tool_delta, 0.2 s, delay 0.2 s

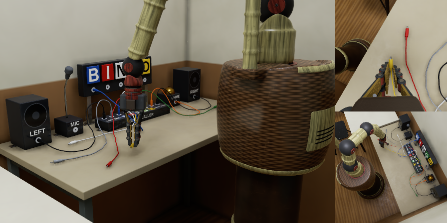R -130 474 1290, -2 100 -9, -99 -1 13, 10. Base. Camera 1308, 0 27 96, 100 0 0

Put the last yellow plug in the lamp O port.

R409493446498500540490 B500500500
